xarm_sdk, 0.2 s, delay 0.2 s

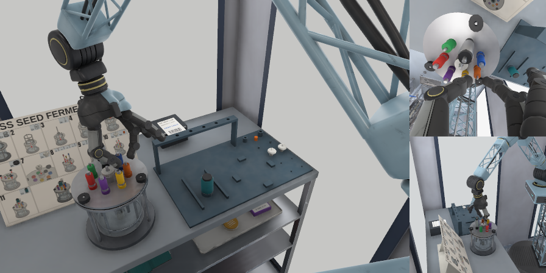R 584 408 239, -16 -18 -97, 65 -76 4, 20, tips 0 -23 175, 30 109 169, 0 20 177, -30 108 169. Camera 2 285 690, 81 -12 -58, -16 -99 -1
arm.set_servo_cartesian([583.9, 408.0, 238.8, 177.9, 13.9, 40.3])
arm.set_gripper_position(111)
arm.move_thumb(0.0, -23.2, 175.4)
arm.move_index(30.3, 108.6, 169.1)
arm.move_middle(0.0, 19.9, 177.5)
arm.move_ring(-30.3, 108.1, 169.5)

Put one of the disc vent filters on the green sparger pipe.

arm.set_servo_cartesian([585.8, 410.7, 249.0, 177.9, 14.0, 40.3])
arm.set_gripper_position(118)
arm.move_thumb(0.0, -23.4, 176.4)
arm.move_index(30.3, 123.5, 157.5)
arm.move_middle(0.0, 21.4, 178.5)
arm.move_ring(-30.3, 123.7, 158.0)
